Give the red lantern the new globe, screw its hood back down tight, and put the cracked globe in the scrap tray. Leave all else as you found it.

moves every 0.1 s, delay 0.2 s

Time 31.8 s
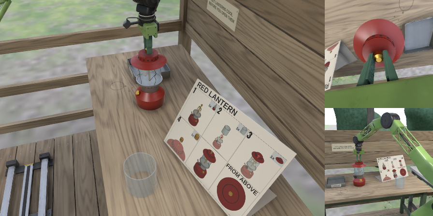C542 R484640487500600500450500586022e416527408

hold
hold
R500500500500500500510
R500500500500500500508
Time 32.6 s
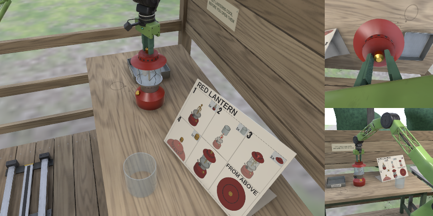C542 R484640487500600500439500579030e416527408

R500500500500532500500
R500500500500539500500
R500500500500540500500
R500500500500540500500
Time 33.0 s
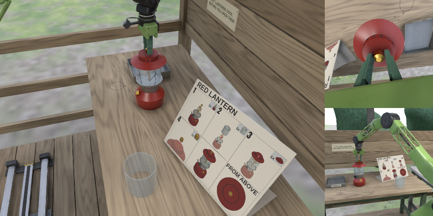C542 R484640487500600500477500597030e416527408

R500500500500540500500
R500500500500540500500
R500500500500540500500
R500500500500540500500
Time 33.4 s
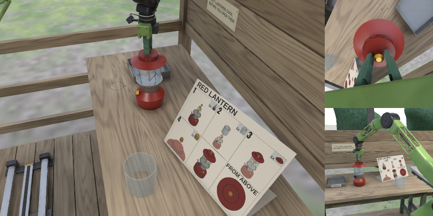C542 R484640487500600500538500593030e416527408

R500500500500540500500
R500500500500540500500
R500500500500540500500
R500500500500540501500
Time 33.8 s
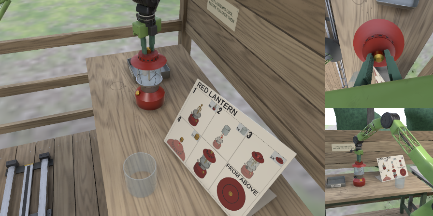C542 R484640487500600500585500553030e416527408

R500500500500540501500
R500500500499540500500
R499499500499540500500
R500500500500540500500
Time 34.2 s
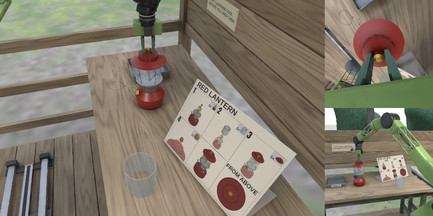C542 R484640487500600500600500494030e416527408

R500500500500540500500
R500500500500540500500
R500500500500540500500
R500500500500540500500
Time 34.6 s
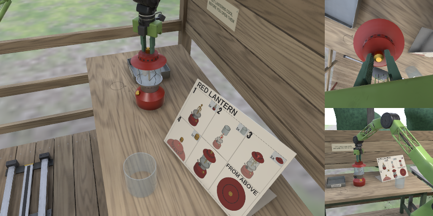C542 R484640487500600500578500437030e416527408

R500500500500539500500
R500500500500539500500
R500500500500540500500
R500500500500540500500
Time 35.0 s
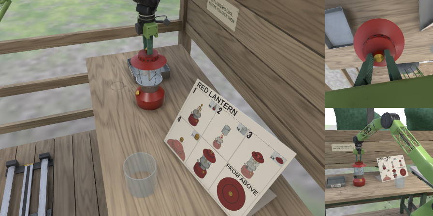C542 R484640487500600500527500404030e416527408

R500500500500540500500
R500500500500540500500
R500500500500540500500
R500500500500540500500
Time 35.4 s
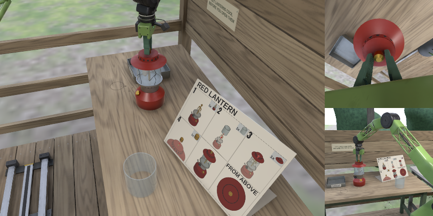C542 R484640487500600500466500406030e416527408

R500500500500540500500
R500500500500540500500
R500500500500540500500
R500500500500540500500
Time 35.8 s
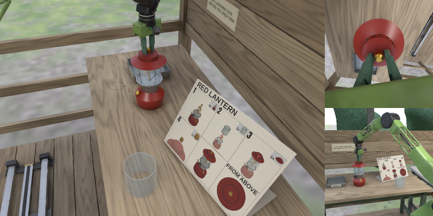C542 R484640487500600500418500443030e416527408

R500500500500540500500
R500500500499540500500
R500500500499540500500
R500501500500540500500
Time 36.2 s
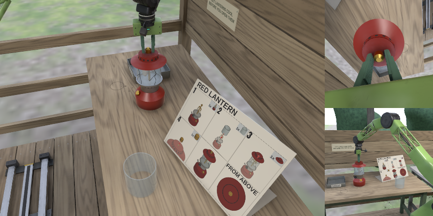C542 R484640487500600500400500502030e416527408

R500500500500534500500
R500499500500519500500
hold
hold
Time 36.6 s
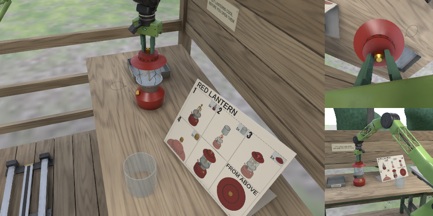C542 R484640487500600500412500548030e416527408

R500501500500500500470
hold
R500500500
hold
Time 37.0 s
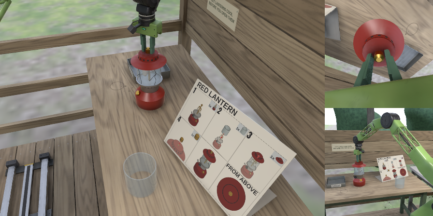C542 R484640487500600500412500548023e416527408

hold
hold
R500499500500495500500
R500499500500479500500
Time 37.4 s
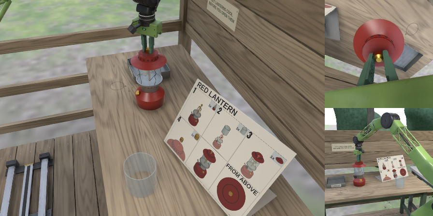C542 R484641487500600500412500548022e416527408

R500499500500465500500
R500499500500461500500
R500499500500460500500
R500499500500460500500
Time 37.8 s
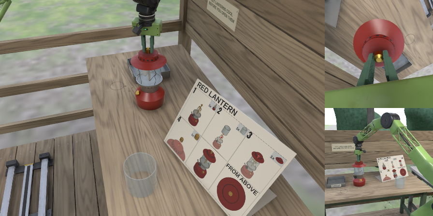C542 R484640487500600500400500505022e416527408

R500499500500460500500
R500499500500460500500
R500499500500460500500
R500499500500460500500
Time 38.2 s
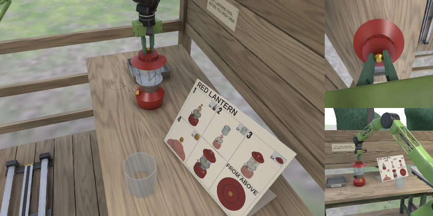C542 R484640487500600500416500446022e416527408

R500499500500460500500
R500499500500460500500
R500499500500460501500
R500499500500460501500
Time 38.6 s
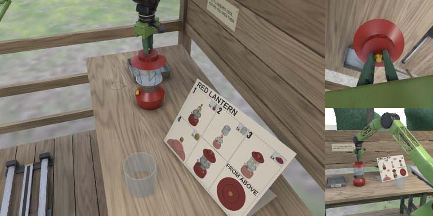C542 R484640487500600500463500407022e416527408

R500499500500460500500
R500499500500460500500
R500499500500460500500
R500499500500460500500
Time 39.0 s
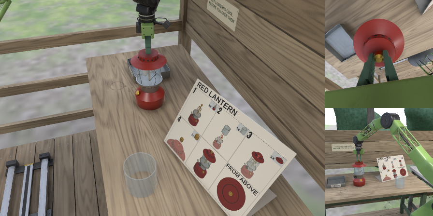C542 R484640487500600500524500403022e416527408

R500499500500460500500
R500499500500460500500
R500499500500460500500
R500499500500460500500
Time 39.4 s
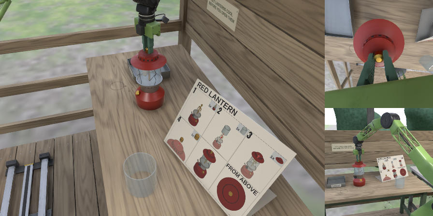C542 R484640487500600500576500435022e416527408

R500499500500460500500
R500499500500460500500
R500499500500460501500
R500499500500460501500
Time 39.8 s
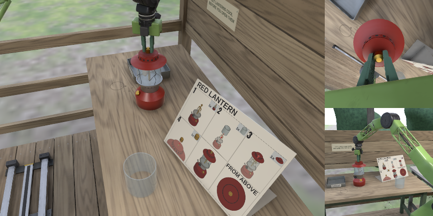C542 R484640487500600500599500483022e416527408

R500499500500460500500
R500499500500460500500
R500499500500460500500
R500499500500460500500
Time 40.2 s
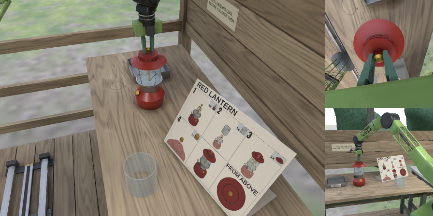C542 R484640487500600500586500551022e416527408

R500499500500460500500
R500499500500460500500
R500499500500460500500
R500499500500460500500
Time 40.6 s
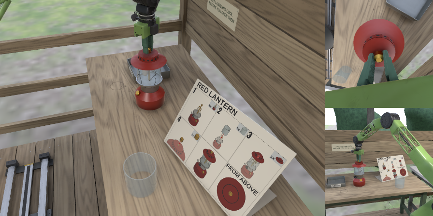C542 R484640487500600500548500588022e416527408

R500499500500460500500
R500499500500460500500
R500499500500460500500
R500499500500460500500
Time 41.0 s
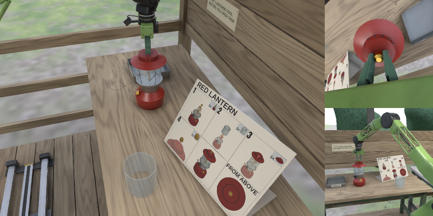C542 R484640487500600500480500598022e416527408

R500499500500468500500
R500499500500484500500
hold
hold
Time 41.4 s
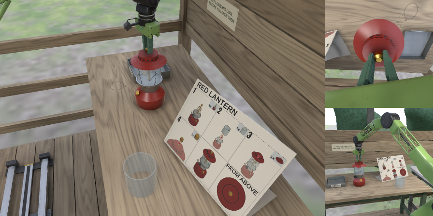C542 R484640487500600500439500580022e416527408

hold
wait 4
R500498500500500500510
R500498500500500500508
hold
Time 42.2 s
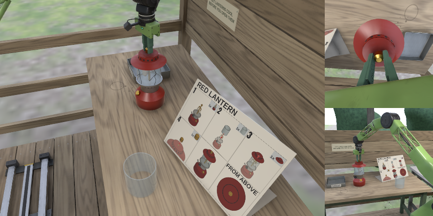C542 R484640487500600500439500579025e416527408

R500501500
R500501500500508500500
R500500500500524500500
R500500500500536500500
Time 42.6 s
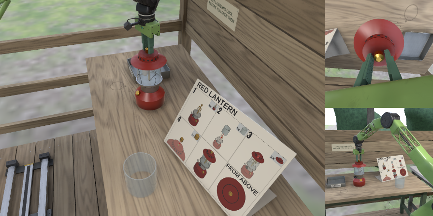C542 R484640487500600500443500582030e416527408

R500500500500540500500
R500500500500540500500
R500500500500540500500
R500500500500540500500
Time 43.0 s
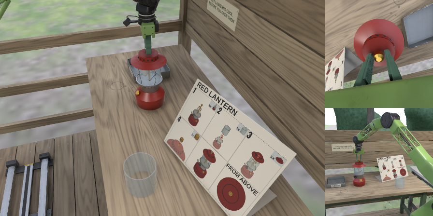C542 R484640487500600500498500600030e416527408

R500500500500540500500
R500500500500540500500
R500500500500540501500
R500500500500540501500
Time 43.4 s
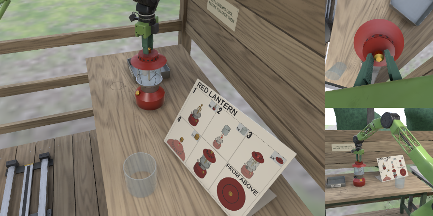C542 R484640487500600500550500586030e416527408

R500500500500540500500
R500500500500539500500
R500500500500539500500
R500500500499540500500
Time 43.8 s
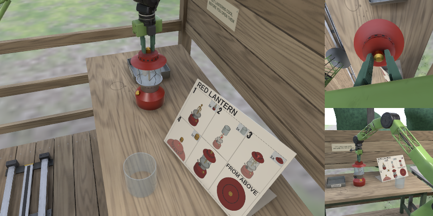C542 R484640487500600500594500534030e416527408

R500500500499540500500
R500500500500540500500
R500500500500540500500
R500500500500540500500
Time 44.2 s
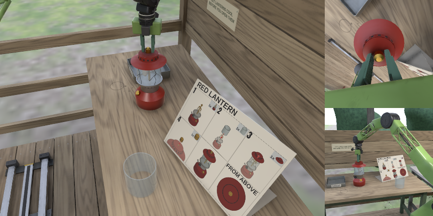C542 R484640487500600500596500473030e416527408

R500501500500540500500
R500500500500540500500
R500499500500540500500
R500500500500540500500
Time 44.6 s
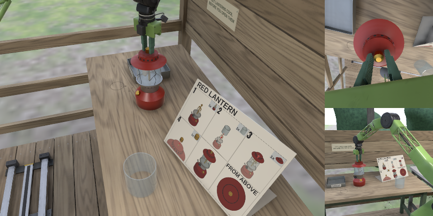C542 R484640487500600500563500422030e416527408

R500500500500540500500
R500500500500540500500
R500500500500540500500
R500500500500539500500
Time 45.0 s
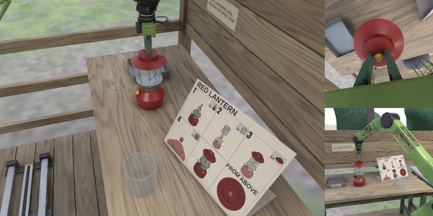C542 R484640487500600500506500400030e416527408

R500500500500532500500
R500500500500516500500
hold
hold
